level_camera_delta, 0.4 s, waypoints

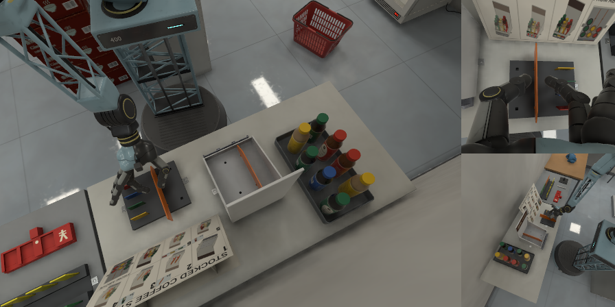R -297 768 201, 15 82 -55, -92 -9 -38, 26, tips 0 -25 176, 30 124 157, 0 23 178, -30 124 157. Base. Camera 902, -4 93 38, 100 4 0

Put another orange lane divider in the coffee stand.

R494500499500500500501t500500500i500500500m500500500r500500500 B500500500
